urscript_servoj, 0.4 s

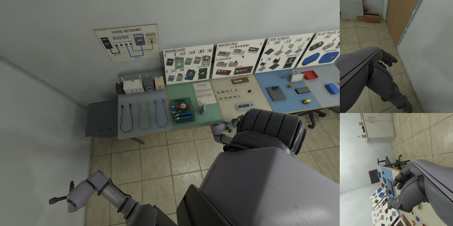R joints -35 16 61 -41 -92 -67, -90 -586 122, -17 -92 36, -73 -13 -68, 30, tips 15 24 124, 22 69 126, 5 69 126, -11 40 66, -27 37 59. L joints 5 2 94 -35 -81 149, 500 404 216, 75 17 -65, 52 -75 41, 96, tips 15 12 123, 26 -105 124, 5 -106 125, -16 -106 122, -40 -102 103. Torso joints 638. Base. Camera 193 -45 925, 21 -29 -93, -81 -59 0
servoj([-0.6125, 0.2751, 1.0647, -0.7235, -1.6137, -1.1624]) # right
rq_move(175) # right
set_thumb([0.015, 0.024, 0.124]) # right
set_index([0.022, 0.069, 0.126]) # right
set_middle([0.005, 0.069, 0.126]) # right
set_ring([-0.011, 0.040, 0.066]) # right
set_little([-0.027, 0.037, 0.059]) # right
servoj([0.0853, 0.0277, 1.6395, -0.6087, -1.4097, 2.6007]) # left
rq_move(0) # left
set_thumb([0.015, 0.012, 0.123]) # left
set_index([0.026, -0.105, 0.124]) # left
set_middle([0.005, -0.106, 0.125]) # left
set_ring([-0.016, -0.106, 0.122]) # left
set_little([-0.040, -0.102, 0.103]) # left
set_torso([0.638])
set_base([0.000, 0.000, 0.0000])

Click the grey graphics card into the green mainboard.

servoj([-0.5563, 0.1657, 1.0918, -0.9600, -1.5665, -1.6997]) # right
set_index([0.022, 0.069, 0.125]) # right
servoj([0.0859, 0.0285, 1.6395, -0.6074, -1.4101, 2.6001]) # left
